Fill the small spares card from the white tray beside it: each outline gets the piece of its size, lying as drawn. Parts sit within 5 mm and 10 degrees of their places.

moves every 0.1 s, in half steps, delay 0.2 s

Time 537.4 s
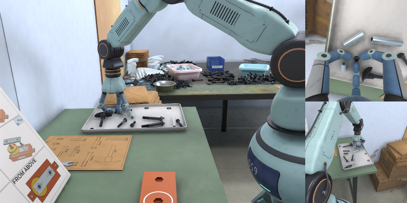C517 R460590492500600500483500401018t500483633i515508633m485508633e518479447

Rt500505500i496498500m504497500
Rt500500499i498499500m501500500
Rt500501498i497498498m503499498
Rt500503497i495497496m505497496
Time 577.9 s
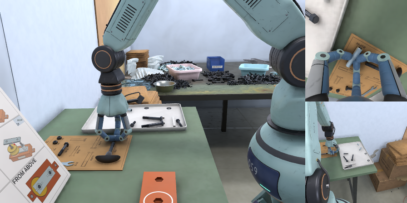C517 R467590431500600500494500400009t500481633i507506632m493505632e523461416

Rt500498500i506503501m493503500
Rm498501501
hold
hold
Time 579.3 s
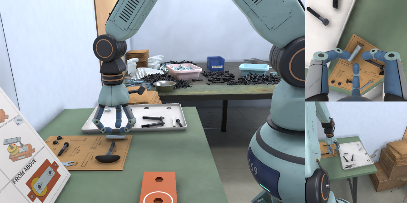C517 R469582432500600499497499400030t500477633i520512633m480511633e528456416

R580502564490478499500
R578510561490480499500
R569514554492482498500
R548510539496486498500
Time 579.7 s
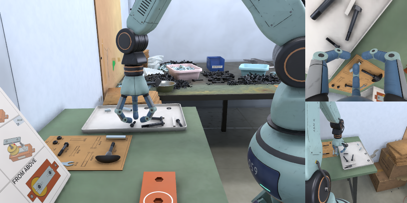C517 R485580445500600493511493401030t500477633i520512633m480511632e535452422

R529508522499492498500
R513504511499496498500
R504502502
hold
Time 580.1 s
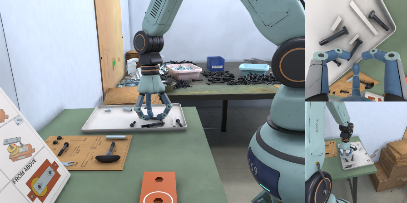C517 R496583453502599488521488403030t500477633i520512633m480511632e537451427

hold
hold
R500512500t500502499i498498499m502499499
R500522500t500504498i495497497m504498498
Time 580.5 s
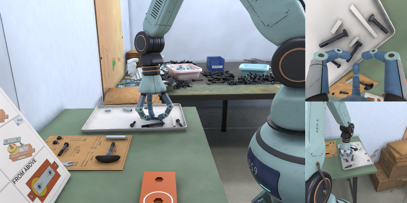C517 R497583454502599488521488403030t500477633i520512633m480511632e537451428

R497526499t500501499i499499499m501499499
R497524499t500502499i497498498m503498498
R500518500t500499501i500500501m500500501
R500510500t500502500i497498500m503499500
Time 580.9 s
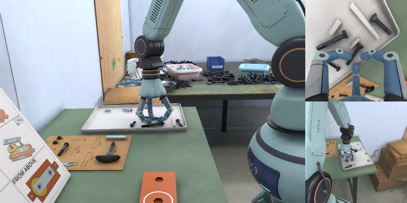C517 R497587454503599488521488403024t500479631i517510631m483510631e535453429

Rt500500501i502501502m498501502
R500502500
Rt500499501
hold
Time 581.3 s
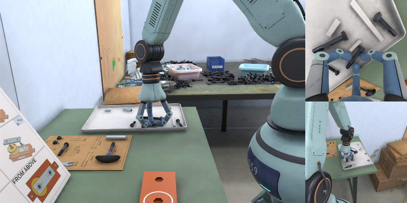C517 R497590454503599488521488403022t500480632i516509631m484509631e533455430

hold
Rt500505500i496498500m504498500
hold
Rt500505500i496497500m504498500
Rt500504500i496497500m504498500
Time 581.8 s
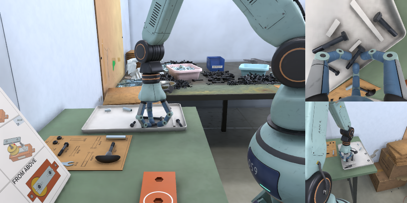C517 R497590454502599488521488403022t500481633i516510633m483509632e533455430

Rt500504500i496497500m504498500
Rt500499500i495498500m504498500
Ri495497500m504497500
Ri495497500m504497500
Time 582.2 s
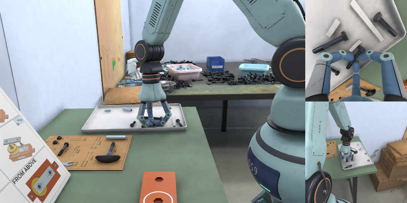C517 R497590454502599488521488403013t500486633i512507633m488507633e533455430

Ri495496499m504497500
Ri495496499m505497500
Rt500502499i498498498m501499499
Rt500504498i497497496m503498497
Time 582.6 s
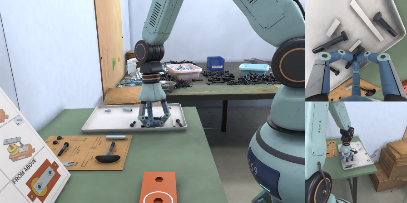C517 R497590454502599488521488403008t500483633i507505634m492505633e533455430

Rt500505498i496497496m503498496
Rt500505498m504497497
hold
Ri496496497
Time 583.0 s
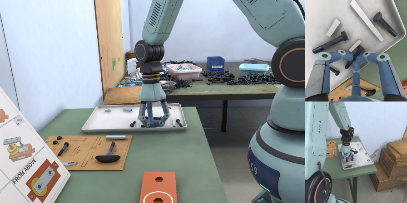C517 R497590454502599488521488403006t500484633i507505633m493505632e533455430

hold
R500496500
R500490500
R500482500
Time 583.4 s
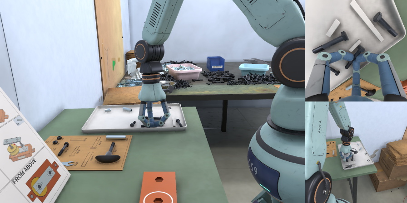C517 R497590454503599488521488403006t500484633i506505633m493505633e533455430

R500474500
R496468498500504500500
R490468494500510500500
R475474485500526500500
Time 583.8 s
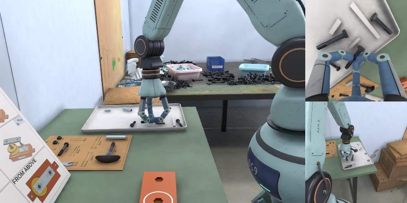C517 R497585454502599488521488403006t500484633i506505633m493505633e535453429

R457480474499548498500
R444486468499564498500
R439494464500572500500i497496497
R435498462500576500500
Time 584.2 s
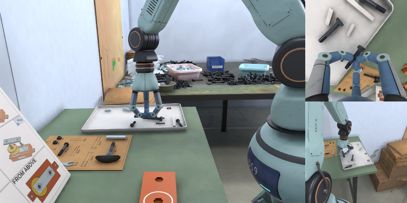C517 R490580449500599488494488401006t500484633i506505633m493505633e537451425

R433500461500578500500
R435502462498576501500
R435504462498578501500
R434506460500578500500
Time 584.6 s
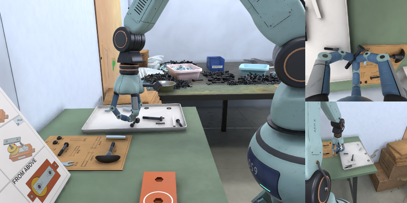C517 R475579441494599491441489420006t500484633i507505633m493505633e534453422

R434508460500576500500
R436508463501574502500
R440512466500570500500i498496498m503496497
R452514470498556501500
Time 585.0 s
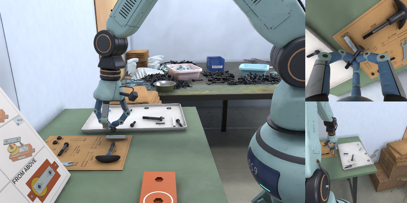C517 R460581432489599496407489465006t500484633i507505633m493505633e528456418

R470516481499536503500
R486518492501520502500
R493522497500508500500
R497524499
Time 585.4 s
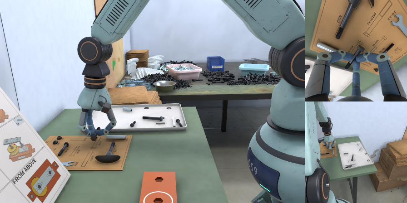C517 R451584427488599500401488501006t500484633i507505633m493505633e522461415

R500520500
R501512502
R501508502
R500506500
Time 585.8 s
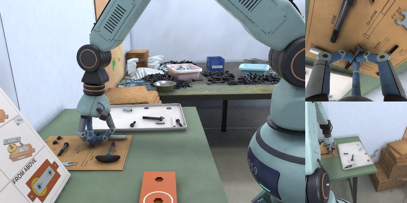C517 R451589427488599500401488503006t500484633i507505633m493505633e519464415

hold
hold
hold
hold
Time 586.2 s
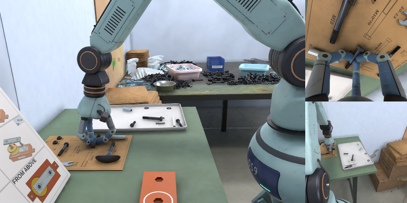C517 R451590427488599500401488503006t500484633i507505633m493505633e519465415

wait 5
Ri499497499m502496498
Rt500502499i499499499m501499499
Rt500499500i501500500m499500500
Rt500497500i503501500m497502500
Rt500495500i505502500m495503500
